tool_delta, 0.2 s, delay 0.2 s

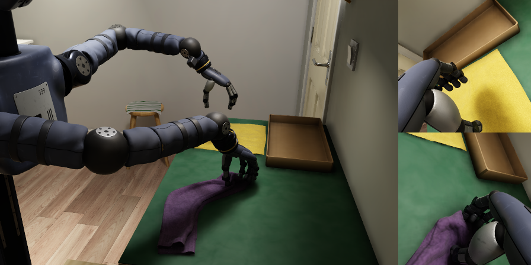R 111 544 938, -2 100 -3, 76 3 65, 47, tips 15 18 124, 21 77 125, 4 82 125, -12 80 122, -28 82 110. L 74 417 1239, 0 100 0, -99 0 10, 67, tips 15 -6 124, 21 -87 125, 4 -87 125, -13 -88 121, -28 -90 109. Base. Camera 1360, 0 39 92, 100 -1 0

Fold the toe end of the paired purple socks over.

R500497503499500501487t500507500i500495500m500493500r500492500l500493500 L499499501500500500499t500500500i500500500m500500500r500500500l500501500 B500500500
